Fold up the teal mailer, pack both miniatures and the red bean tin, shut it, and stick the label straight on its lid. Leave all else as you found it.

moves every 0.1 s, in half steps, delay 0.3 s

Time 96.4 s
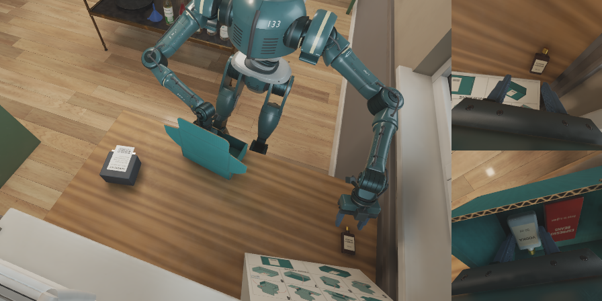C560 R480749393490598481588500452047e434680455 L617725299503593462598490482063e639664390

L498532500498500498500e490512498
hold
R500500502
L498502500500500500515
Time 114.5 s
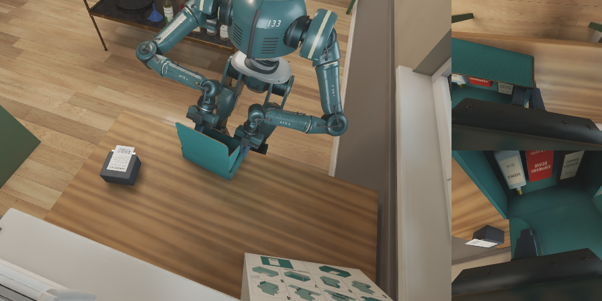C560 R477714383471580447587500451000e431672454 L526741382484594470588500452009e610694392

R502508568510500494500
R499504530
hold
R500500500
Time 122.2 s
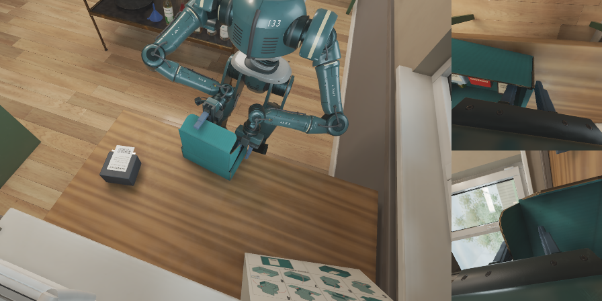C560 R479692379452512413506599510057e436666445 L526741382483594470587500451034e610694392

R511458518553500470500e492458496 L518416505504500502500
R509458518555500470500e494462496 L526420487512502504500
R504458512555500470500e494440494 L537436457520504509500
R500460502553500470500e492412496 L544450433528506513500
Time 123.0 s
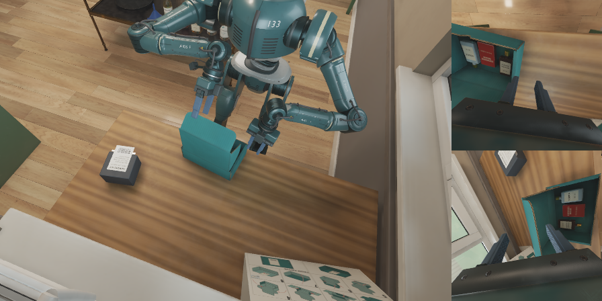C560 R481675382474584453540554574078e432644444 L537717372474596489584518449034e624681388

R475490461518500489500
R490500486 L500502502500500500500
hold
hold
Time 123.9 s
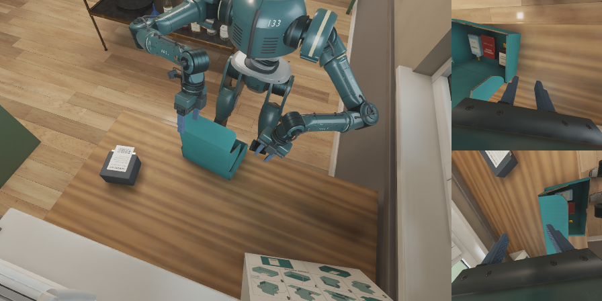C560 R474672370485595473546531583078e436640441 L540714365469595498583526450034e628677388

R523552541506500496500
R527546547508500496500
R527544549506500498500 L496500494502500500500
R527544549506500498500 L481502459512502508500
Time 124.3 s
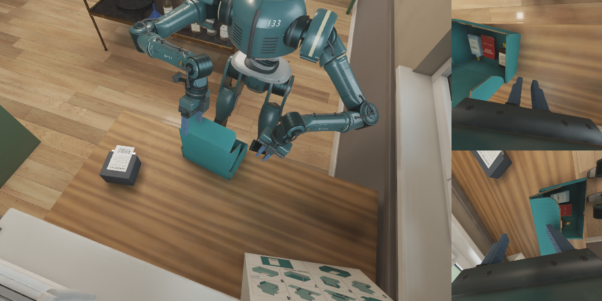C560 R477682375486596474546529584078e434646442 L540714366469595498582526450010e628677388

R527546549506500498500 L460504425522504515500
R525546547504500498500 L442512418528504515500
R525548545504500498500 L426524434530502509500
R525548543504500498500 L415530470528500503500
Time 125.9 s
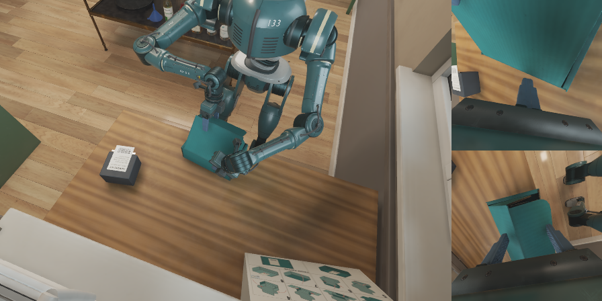C560 R491712400492599485548517586078e432662448 L495730362461585534578551464000e581686383

R487528480504500498500
R494528488
R500532498500500500500
R502536504
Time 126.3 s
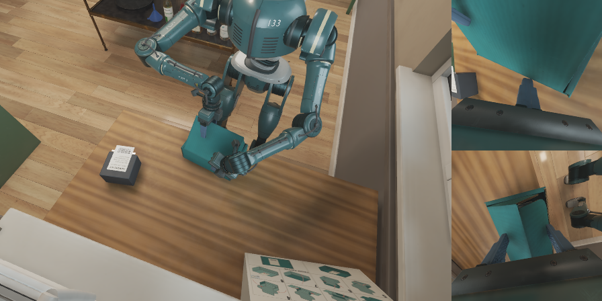C560 R488718396493599487548514587078e433665448 L495733362460585534578551464000e580687384

R502538506
R500528504
hold
hold
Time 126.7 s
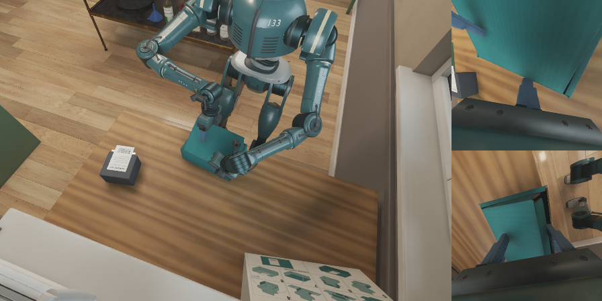C560 R488724396492599487548515587078e433668448 L495733362460585533578551464000e580686384

hold
R498506498
R500506502504500498510
R502508506 L500500502502500500500
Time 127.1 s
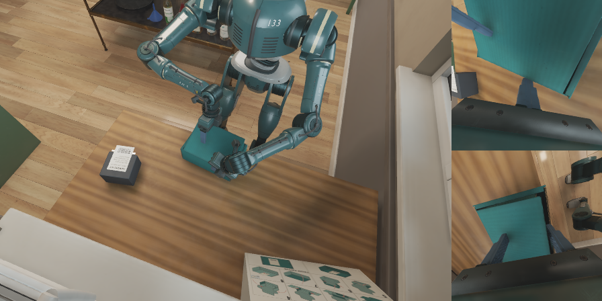C560 R489726396492599487548515587078e433669449 L495733362460585533578551464000e580687384

R504512510510500494500
R506510510518500489500
R506512510524500487500
R506512510524500485500
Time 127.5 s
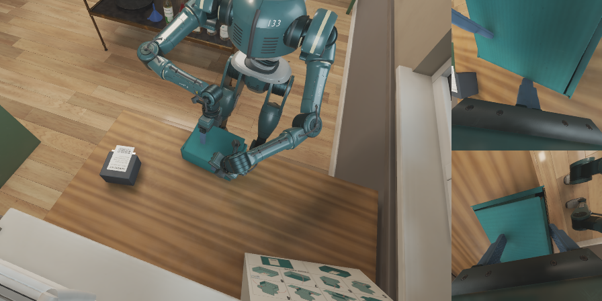C560 R489727397493599488548514587088e433669449 L495733362460585534578551464000e580687384

R504516510522500487500
R504520508522500489500
R504518506516500492500
L500502498
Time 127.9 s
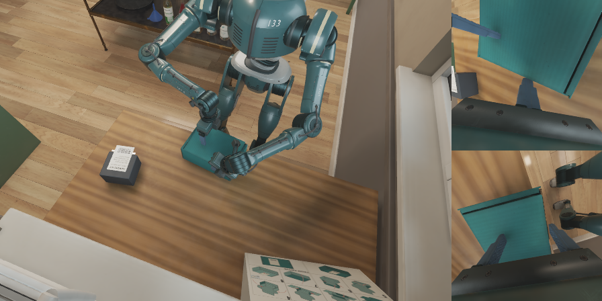C560 R490729398502600503548496588088e434670448 L495733362460585534578551464000e580687384

R502506506506500496500
R502486506
R502476506
R502480502
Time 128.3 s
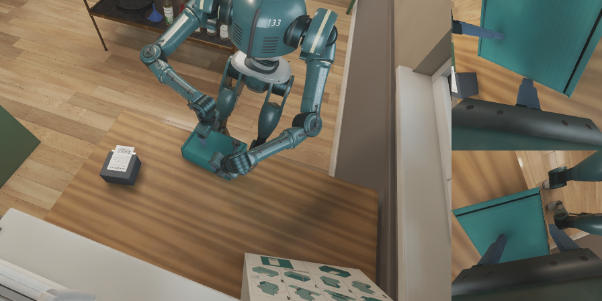C560 R490729398505599509548489587088e435671448 L495733362460585534578551464000e580687384

hold
hold
hold
R488474496488498504460
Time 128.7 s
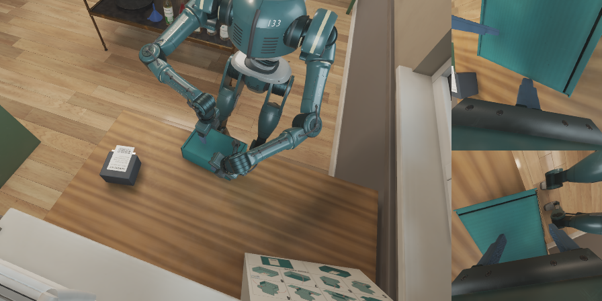C560 R490726399507599512548487587088e435670447 L495733362460585534578551464000e580687384

R472454493474494511460e467468521
R458464489458490515460e457466535
R448490487450490517460e453484553 L500494500
R444500486446490518464 L500464502
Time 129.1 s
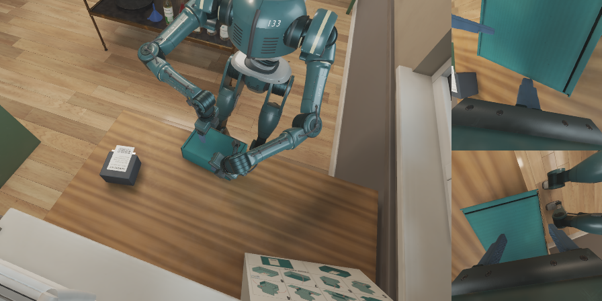C560 R487721398503600503546496588078e432667449 L495733362460585534578551464000e580687384

R446500486447488520500 L502434504498500500500
R446498488447488520500 L513422518490500494500
R448496487447488520500 L525428533480500489500
R446494488445488520500 L535440547474500485500e542480485
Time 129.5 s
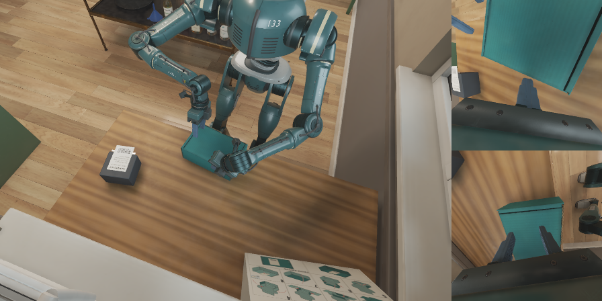C560 R476720395491593465537536586042e422665462 L495726363460585534578551464000e581685382

R448494487445490520500 L542448555470498483500
R444492488445490520500 L544452559467498481500
R438490490445490520500 L542454557469500481500
R422488496447490520500 L525470535482500489500
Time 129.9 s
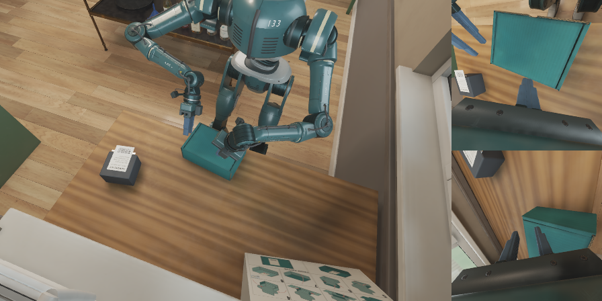C560 R464719392484570430523571566033e417668478 L502712372469594517583535457000e589681379

R408490503452490517500
R398492509464492513500e494482574 L500500500500500498500
R394496513476496509500
R394496515486498504500
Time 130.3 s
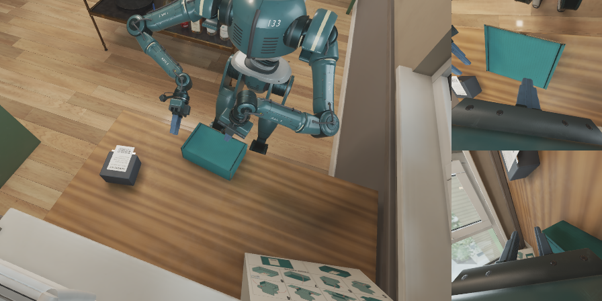C560 R451717391483540410510591539033e415670493 L508705380477597502586521453000e591678378

R394496515490500502500 L500502500
R390496515490500502500
R392498517492500500500
R392498519492500500500
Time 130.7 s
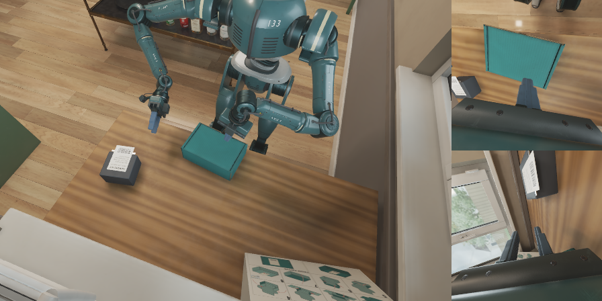C560 R428716394484525404504597525033e414666506 L507705380478597502586521453000e590678378

R402498517492500500500e498488506
R438500510e498492500
hold
R500500500
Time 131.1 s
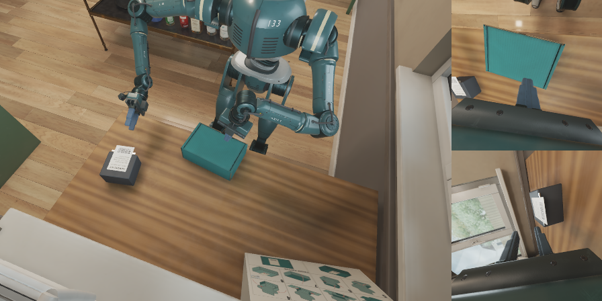C560 R405716398484519403503598519033e414663513 L507705380478597502586521453000e590678378

hold
hold
R510534488494502502500
R515566478490502502500
R517576470490500502500
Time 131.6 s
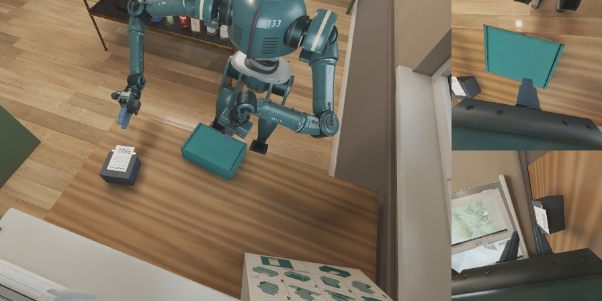C560 R400716398484518403503598518033e414662513 L507705380478597502586521453000e590678378

R511562466492500502500
R505538462496500500500
R497516458
R493504456
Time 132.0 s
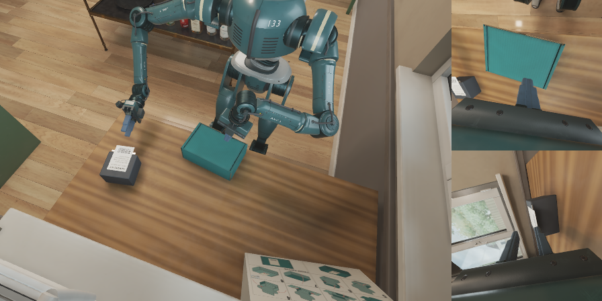C560 R402726394484512402502599512033e416671506 L507706379478597502586521453000e590678378

R493502458
R495502474
hold
hold
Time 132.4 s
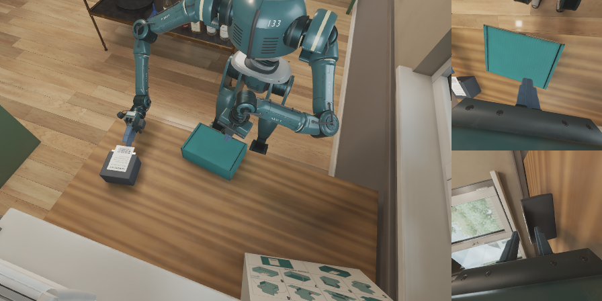C560 R402731386484510402502599510033e418678497 L507705380478597502586521453000e590678378

hold
R500500500
R500500500500500500468
hold
hold
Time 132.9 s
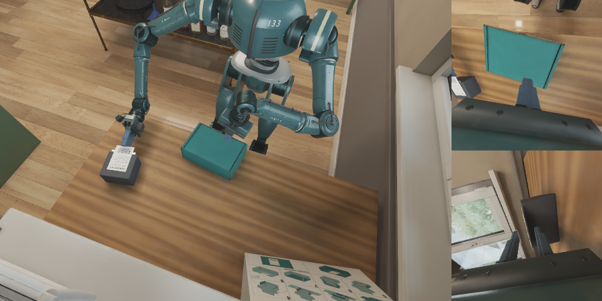C560 R402732382484510402502599510033e419679494 L507705380478597502586521453000e590678378

hold
hold
hold
hold
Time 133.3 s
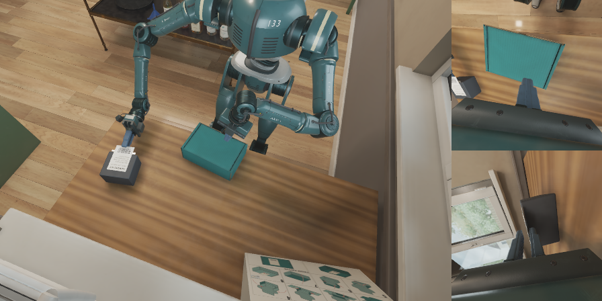C560 R402732382484510402502599510006e419679494 L507705380478597502586521453000e590678378

hold
hold
R500500504
R500498506
R502480510
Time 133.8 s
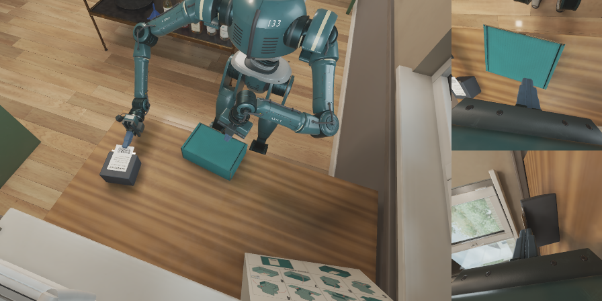C560 R402731382484510402502599510000e419679494 L507705380478597502586521453000e590678378

R502458510
R502446508
R508442508
R530446511500502500500e491474530
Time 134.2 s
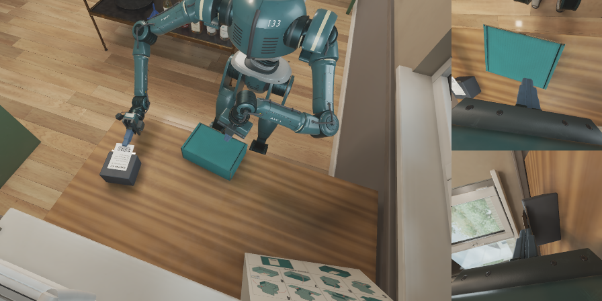C560 R402727384483511402502599510000e417676498 L507705380478597502586521453000e590678378

R556452510500506500500e493478526
R582466510498510500500e498492514
R594482509500510500500
R598490509500510500500
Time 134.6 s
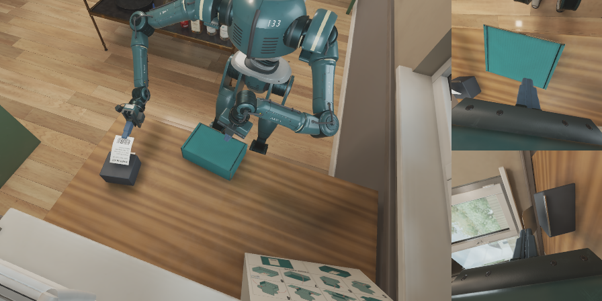C560 R408716386481511402502599510000e415671504 L507706380478597502586521453000e590678378

R598488507500512502500
R602488509500512502500
R600488509500510500500
R600488509500510500500e521542459
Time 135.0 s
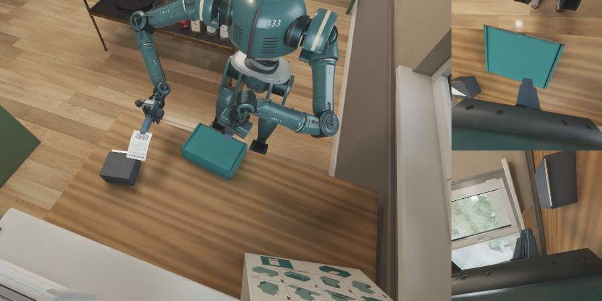C560 R429712388473510404503599510000e416674503 L507705380478597502586521453000e590678378

R602488507500512500500e527550451
R600490507500512500500e537558449
R600494509500510500500e549564449
R600500511498510500500e559568448
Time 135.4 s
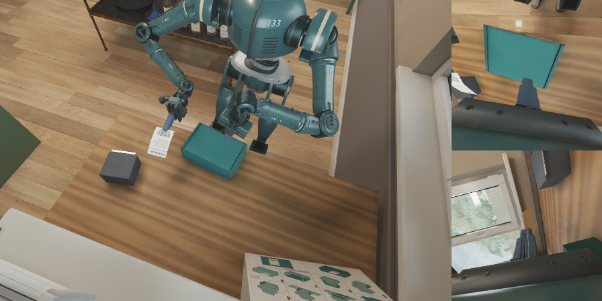C560 R451710391466511407504599510000e421683495 L507705380478597502586521453000e590678378

R602506511498512500500e571570448
R598516511500512500500e579566452
R598524511500510500500
R596528513500510500500
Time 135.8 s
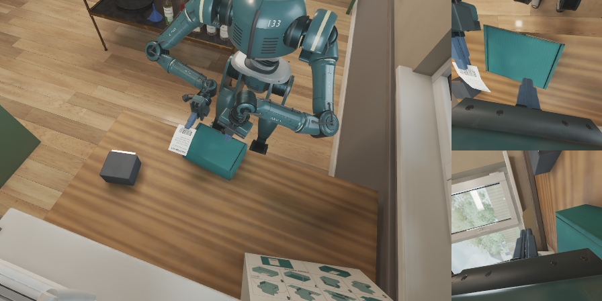C560 R472710393458510410504599509000e433697484 L507705380478597502586521453000e590678378

R590526513500510500500
R556516508
R520508501
R500502500500500500500
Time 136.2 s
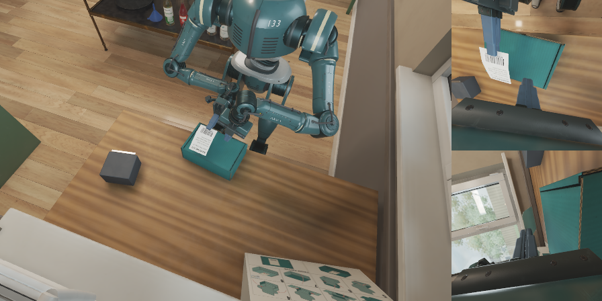C560 R491715396452511413505599509000e448707478 L507705380478597502586521453000e590678378

hold
R500502500 L496502500
R500518502 L474520501500500498500
R502534506 L448540503500500494500
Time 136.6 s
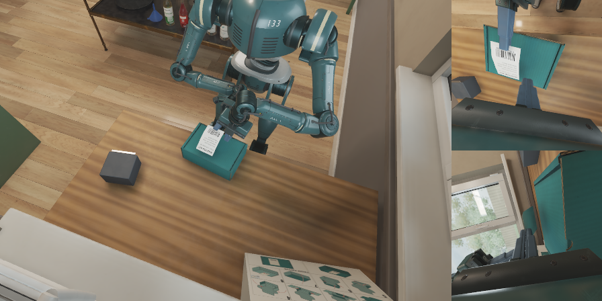C560 R496716397450510414505599509000e455711476 L507705380478597502586521453000e590678378

R502538506e504502504 L436550506500500492500
R502534506 L436548504500500494500
R504528506 L438550504498500494500
R504522506 L446550504498500494500
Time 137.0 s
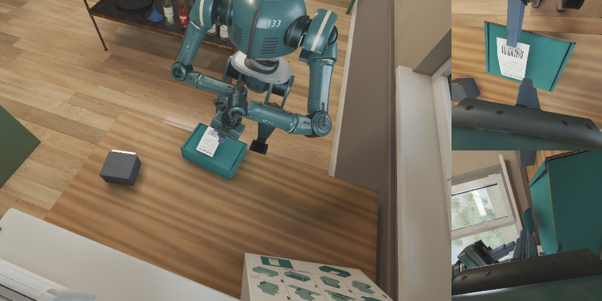C560 R496721397450510414505599509000e456711477 L500711380480598502586518453000e585679379

R502512502 L464548503
L484548500
L496542498500500500500
L500532500
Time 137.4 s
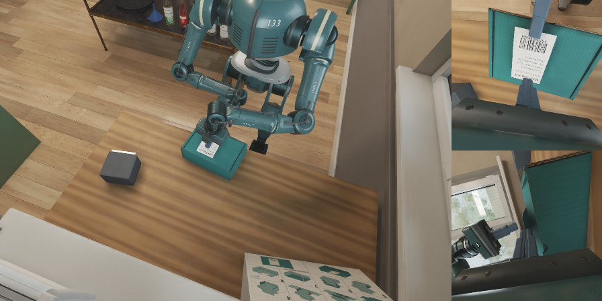C560 R497727399450510414505599509000e457712478 L487723381485599502587514453000e570681383

L500526500
L500522500
hold
hold
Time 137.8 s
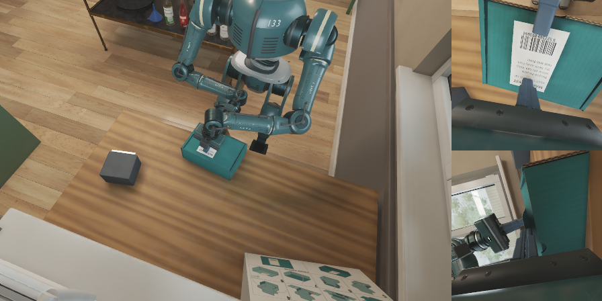C560 R497727398450510414505599509000e457712478 L487730381485599502587514453000e569684385

R500496502500500500513 L500514500
R500490502
R500488502
R500492504500496498500
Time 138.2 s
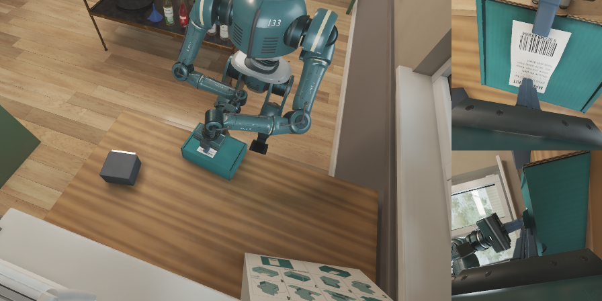C560 R497726398450510414505599509002e457712478 L487731381485599502587514453000e569684385

R500496512500480500500 L500516500
R503498520500460500500
R503500526500450500500e411452533
R499498530500452500500e411444533 L500514500
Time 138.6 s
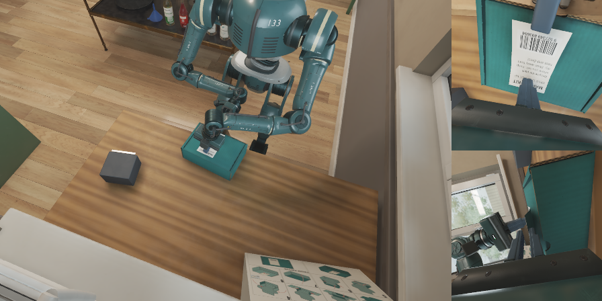C560 R497724399453511412505599509013e456712479 L487731381485599502587514453000e569684385

R481492533500460500500e413436538 L500496500
R461484535500468498500 L502480506
R441472536500478500500 L519478533
R427464534500486500500 L534492559e532512499
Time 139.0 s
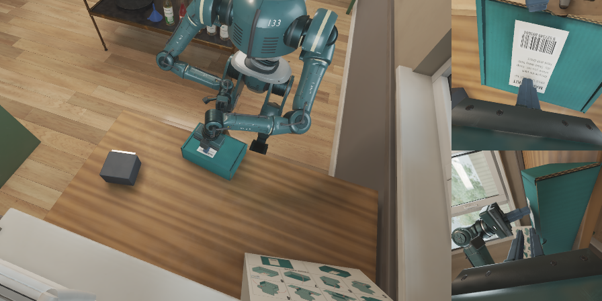C560 R496723406488511401501599511013e435699487 L487730381486599502587514453000e569684385

R417458530500492500500 L525522545e526516503
R413454526 L510538516
R411450525 L500530502
R409448525 L500516500
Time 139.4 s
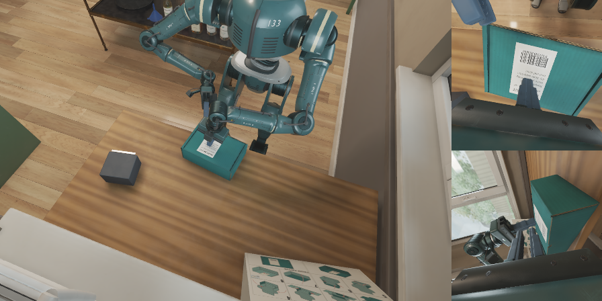C560 R481716414500511401500599511013e420681501 L491729389485599501587514453000e574686385

R409452525 L500498500
R413454522 L502480506
R446470516 L517480532
R482488507 L530492555
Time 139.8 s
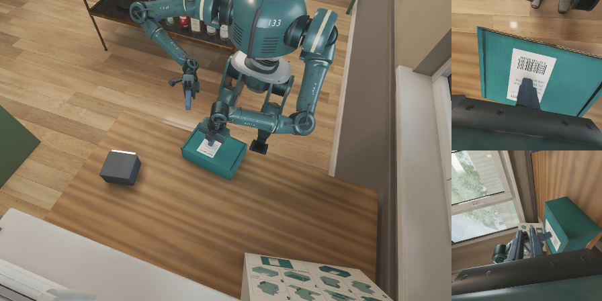C560 R464707418500511401500599511013e415666513 L491731389485599502587514453000e574686385

L525522543
L508538516
L500530502
L500516500
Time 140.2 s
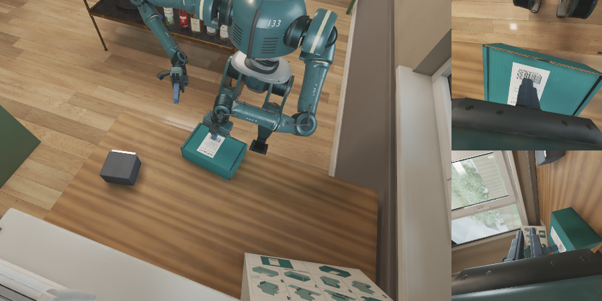C560 R455701421500511401500599511013e415654524 L495729397485599502587514453000e576688385

L500498500
R498502498 L500482500
L498478500
hold
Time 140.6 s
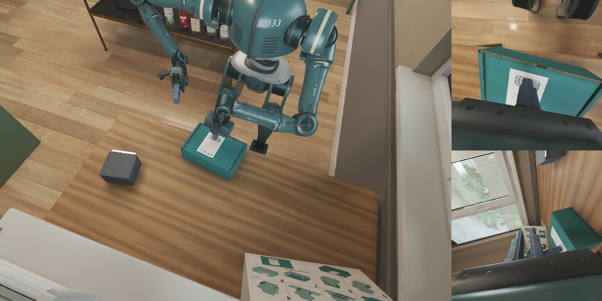C560 R455701421500511401500599511013e415654524 L496731398485599502587514453000e578689386

hold
hold
R500500500500500500540 L506462498500500500540
R500500500500500500540 L518428493498500498540
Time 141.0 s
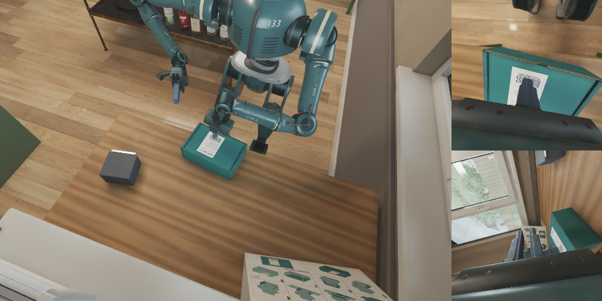C560 R455702421500511401500599511013e415654524 L496728398485599502587514453000e577689386

R500500500500500500540 L540426483496500496540e519462471
R500500500500500500537 L561444472496500494540e543448461
L571454464494498494540e559436458
L575456462494498492500e563438466
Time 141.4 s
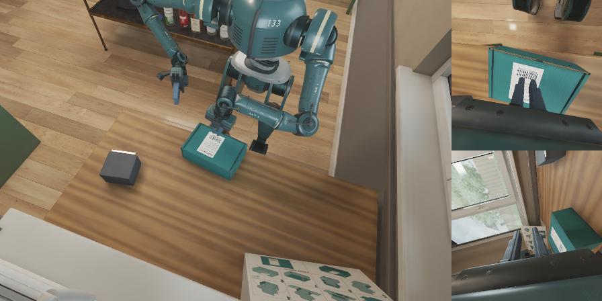C560 R455702421500511401500599511032e415654524 L500717396486599500587512453020e579684382

L575458464494500492500e565438472
L575458464496500492500e567440478
L575458464496500492500e566450488
L571460464494500494500e568442492
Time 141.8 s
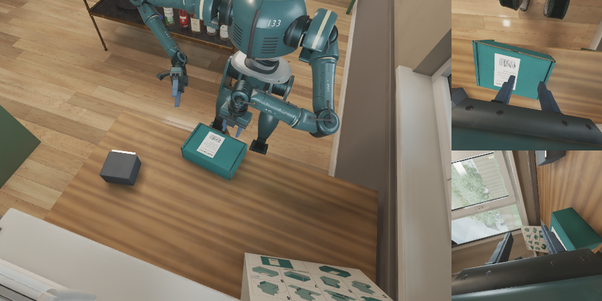C560 R455701421500511401500599511060e415654524 L514709389491600496588506453052e588674376

L545476479496500496500e542460497
L516492494e514486500
L500500500e498500500
Le500496498
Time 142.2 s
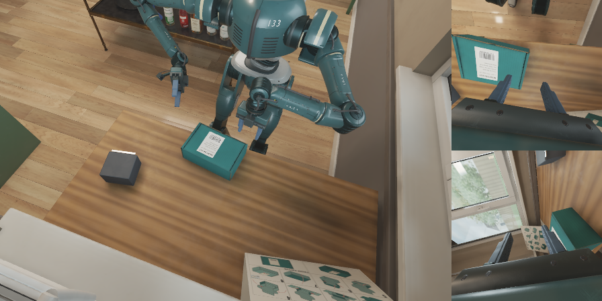C560 R455701421500511401500599511060e415654524 L529700382495600492588501453060e603661373

hold
hold
hold
hold
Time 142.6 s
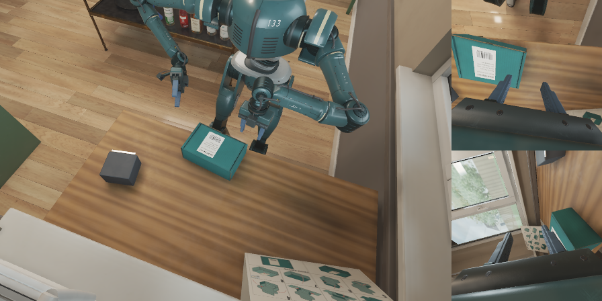C560 R455702421500511401500599511060e415654524 L530700382496600492588500453060e605659373

hold
hold
hold
hold
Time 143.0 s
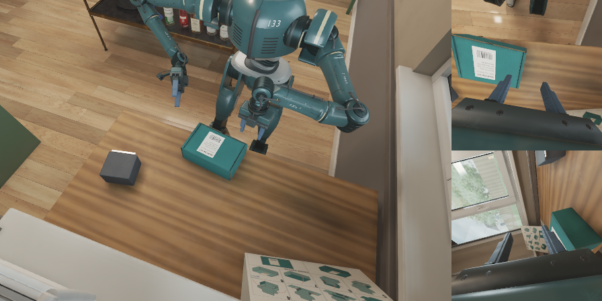C560 R455702421500511401500599511060e415654524 L530700382496600492588500453060e605659373

hold
hold
hold
hold
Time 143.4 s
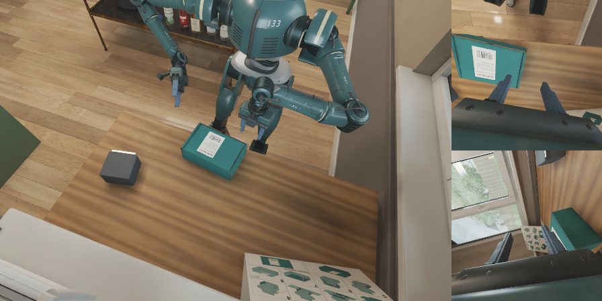C560 R455702421500511401500599511060e415654524 L530700382496600492588500453060e605659373

done
